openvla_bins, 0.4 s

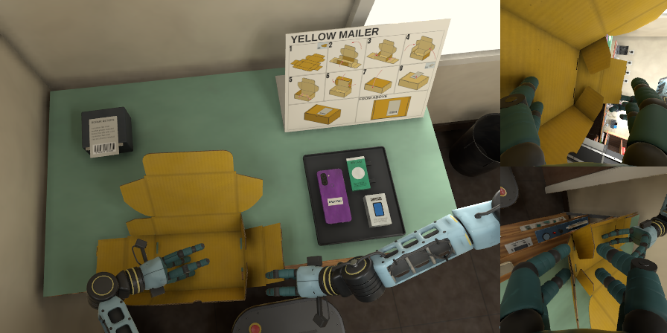R 65 273 944, -71 24 66, -70 -21 -68, 31, tips 19 -24 131, 19 24 131, -19 23 131, -19 -25 131. L -138 235 1007, 86 -19 48, 37 -42 -83, 112, tips 19 66 131, 19 -64 132, -19 -64 131, -19 66 131. Base. Camera 1104, 1 -32 -95

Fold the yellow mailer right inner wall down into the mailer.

87 124 109 128 115 131 71 128 128 128 128 128 128 128 128 128 128 129 127 128 128 128 128 128 128 255 128 128 128 128 127 126 128 127 127 128 128 128 128 128 128
